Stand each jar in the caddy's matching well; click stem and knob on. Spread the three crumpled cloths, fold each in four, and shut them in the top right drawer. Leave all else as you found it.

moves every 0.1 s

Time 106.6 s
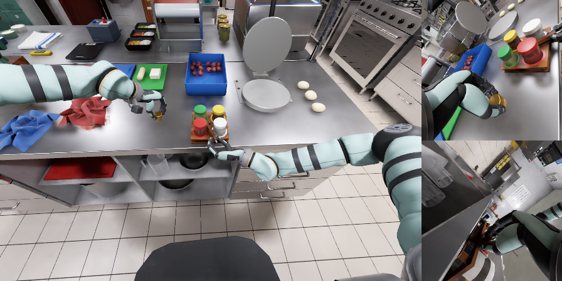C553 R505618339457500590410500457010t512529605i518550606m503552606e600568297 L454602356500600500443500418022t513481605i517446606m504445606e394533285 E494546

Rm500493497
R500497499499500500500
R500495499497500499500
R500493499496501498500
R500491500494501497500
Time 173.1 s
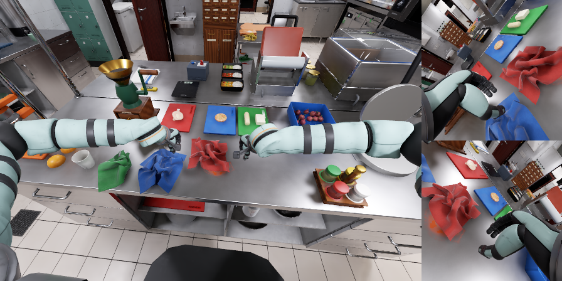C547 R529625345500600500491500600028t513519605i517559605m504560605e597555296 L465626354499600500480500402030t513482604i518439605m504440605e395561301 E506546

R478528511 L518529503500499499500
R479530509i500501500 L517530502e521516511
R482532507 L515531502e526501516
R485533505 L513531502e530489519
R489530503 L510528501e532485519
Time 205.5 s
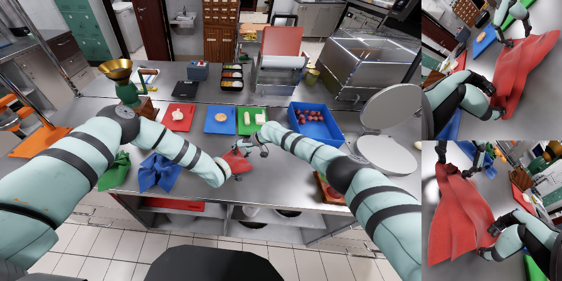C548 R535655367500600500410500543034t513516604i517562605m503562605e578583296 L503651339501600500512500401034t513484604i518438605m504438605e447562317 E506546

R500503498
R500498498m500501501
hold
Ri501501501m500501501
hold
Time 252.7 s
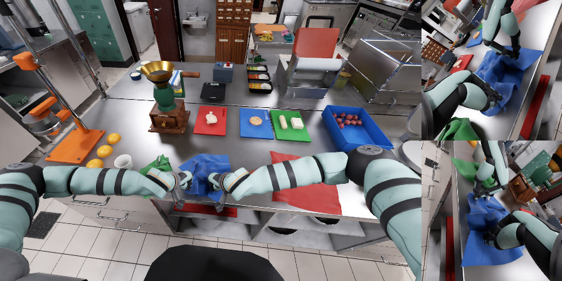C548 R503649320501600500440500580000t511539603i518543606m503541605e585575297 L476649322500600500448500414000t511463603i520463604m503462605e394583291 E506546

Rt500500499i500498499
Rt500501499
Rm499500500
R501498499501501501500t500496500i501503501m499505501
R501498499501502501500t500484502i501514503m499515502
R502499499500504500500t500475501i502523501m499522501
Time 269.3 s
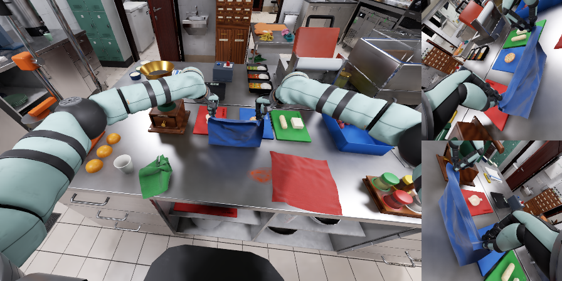C548 R548607376500600500462500593000t511531605i520539604m503542606e599555294 L500607380501600500446500416000t511463603i521463604m503462605e429558316 E506546

R497517478e510506493 L498517479500502500500
R498517480e508505494 L499518479500503500500
R498518480500499500500 L497518480
R498518480 L497518480499502500500
R497518479 L498518479499503500500
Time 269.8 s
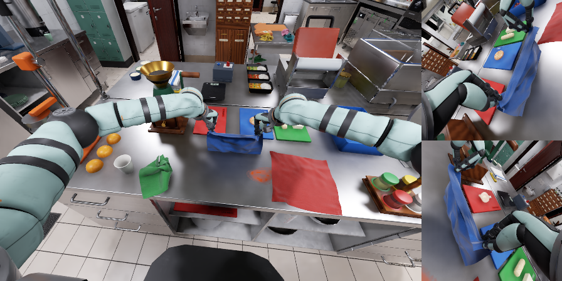C548 R547617366499600500461500592000t511531605i520539604m503542606e604559290 L499616371500600500443500418000t511463603i521463604m503462605e422563314 E506546

R497518479 L498518479500503500500
R498518480500499500500 L497518480500503500500
R498518480 L497518480
R497517480499499500500 L498518479500502500500
R498517479 L498518479500503500500
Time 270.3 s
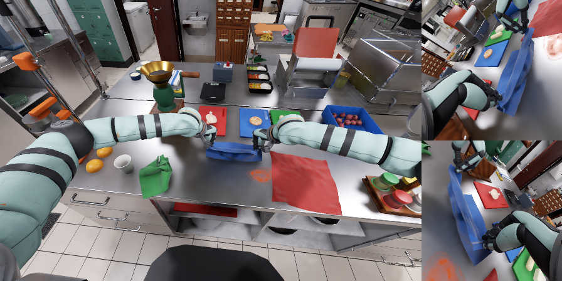C548 R545628354499600500459500591000t511531605i520539604m503542606e608565286 L498628359500600500438500421000t511463603i521463604m503462605e418569311 E506546

R498518479500499500500 L497518480500503500500
R498518480 L497518480500502500500
R497518480500499500500 L498517479500502500500
R497517479 L498517479500503500500
R498515477500499500500 L498516478
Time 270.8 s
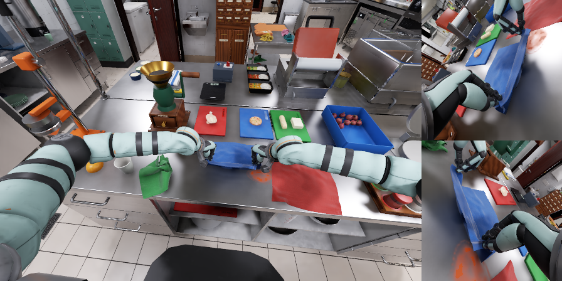C548 R544639344499600500458500591000t511531605i520539604m503542606e611572281 L497639348500600500435500424000t511463603i520463604m503462605e414577308 E506546

R498514476 L498514477499502500500
R497513475500499500500 L497512475499502500500
R497511475500498500500 L496511475500502500500
R497509475 L497510474
R497509475499498499500e504506492 L497509475500502500500
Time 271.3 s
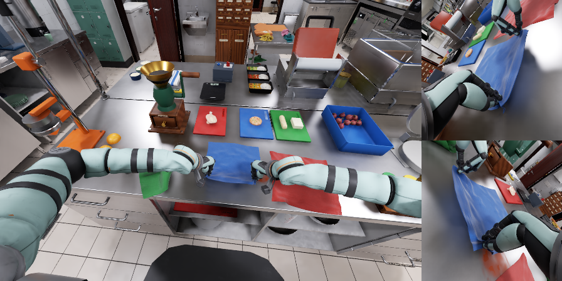C548 R543646331499600500456500590000t511531605i520539604m503542606e614578274 L496646335500600500432500426000t511463603i520463604m503462605e410583303 E506546

R498512480e502507494 L498511480
R498514486500499500500e500509494 L498514486
R498511492 L499511492
R500506496 L500506496
R500502498 L500503498
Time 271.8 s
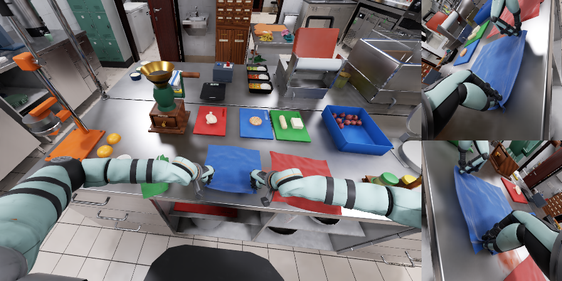C547 R542652325500600500454500589000t511531605i520539604m503542606e615582272 L496652330500600499432500427000t511463603i520463604m503462605e409588300 E506546

R500500499
L499499499
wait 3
Rt503518493i497492496m501495497 Lt503490496i496505498m501503499
Rt503504497i499503500m500506499 Lt502502499i497494501m499492500
Rt502489499i500517501m500517499 Lt502517501i499481502m500483501
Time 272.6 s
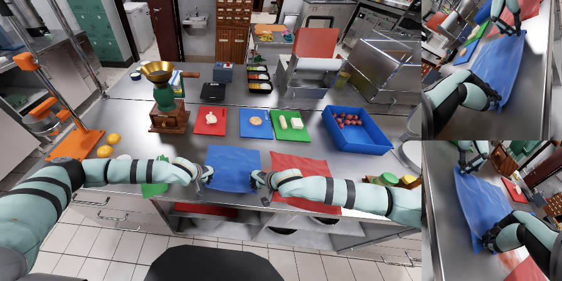C547 R542652325500600500455500589000t511531605i519541605m503544605e615582272 L495652330500600499432500427000t509463603i518462604m503459606e409588300 E506546

Rt502484500i499523501m500519500 Lt503522501i500475501m500481500
Rt501482500i499522499m500516500 Lt505524502i499475500m501482500
Rt500490500i498511499 Lt501512500i499487499
Rt500496500m500503500 Lt500504500i499496499
Li500501500
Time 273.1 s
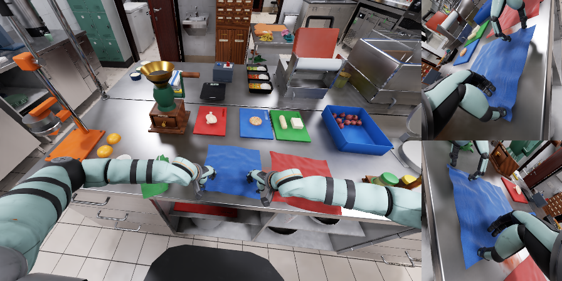C547 R542652325500600500455500589037t513515604i517564605m503564605e615582272 L495652330500600499432500427037t513486604i517435605m503436605e409588300 E506546

hold
Ri500500501
hold
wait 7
R500496499 L500495499
R500492499 L499490499
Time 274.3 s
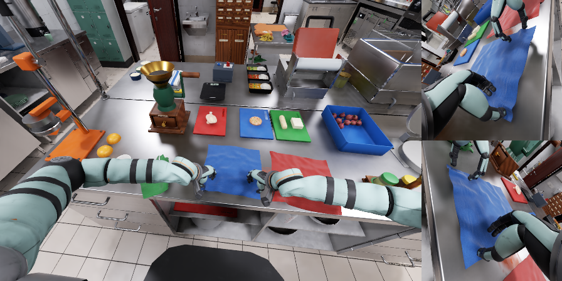C547 R543651325500600500454500589037t513514604i517564606m503564605e615582272 L495651330500600499432500427037t513486604i518436605m503436605e409588300 E506546

R499486499 L498482499501500500500e497488505
R499480499 L497475499
R498476499 L492471498500498500500
R497473499500501500500 L486469498500496500500
R496472499 L480470498500494500500
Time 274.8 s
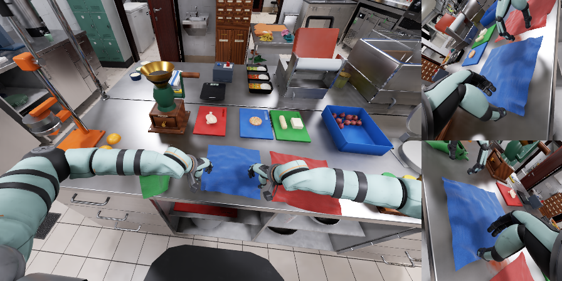C547 R542640325500600500455500589037t513514604i517564606m503564605e616576273 L491637330500600500435500424037t513486604i518436605m503436605e404580301 E506546

R494473498 L476473498500493500500
R493473498 L475474498500493500500
R493473498 L475474497500493500500
R492473498 L476473498500493500500
R492473499 L476474498500493500500
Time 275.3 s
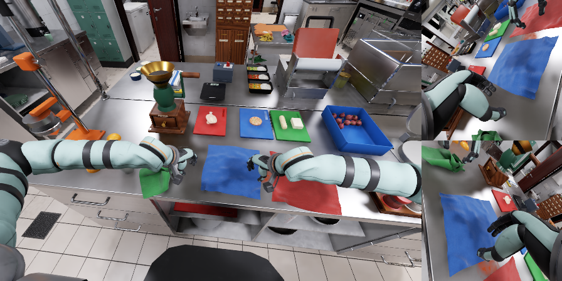C547 R539627325500600500455500589037t513514604i517564606m503564605e617569276 L479624329501600501444501417037t513486604i518436605m503436605e393570297 E506546

R494476499 L478476497500493501500
R495479498 L482480497499494501500
R496485498 L487486498499496500500
R498491499 L492491499500498500500
R499495499 L497495500
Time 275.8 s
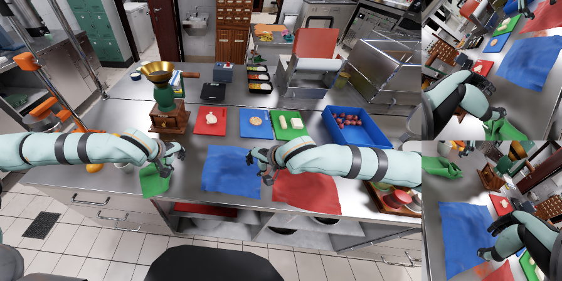C547 R536618325500600500455500589037t513514604i517564606m503564605e616564279 L470615329500600500452500412037t513486604i518436605m503436605e386561293 E506546

L500497500
hold
hold
L500499498 B500501500
B500507500
B500519499
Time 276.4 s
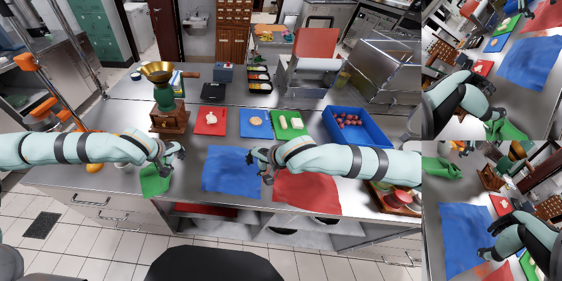C547 R536618325499600500455500589037t513514604i517564606m503564605e615563279 L470615329500600500452500412037t513486604i518436605m503436605e385561293 E506546

B500532499
B500543499
B500553499
B500559499
B500561499
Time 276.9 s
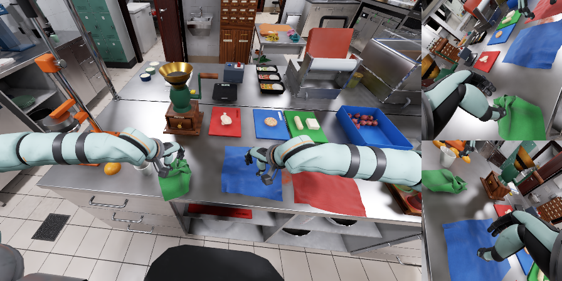C547 R535617325500600500455500589037t513514604i517564606m503564605e615564279 L469615329500600500452500412037t513486604i518436605m503436605e385561292 E506546

B500560498
B500557498
B500550499
R503499499 B500540500
B500529500
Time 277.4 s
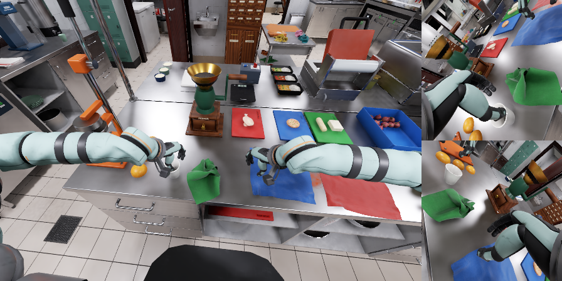C547 R537617325500600500455500589037t513514604i517564606m503564605e618563278 L471615329501600500452500412037t513486604i518436605m503436605e388561293 E506546

B500516499
hold
hold
hold
hold
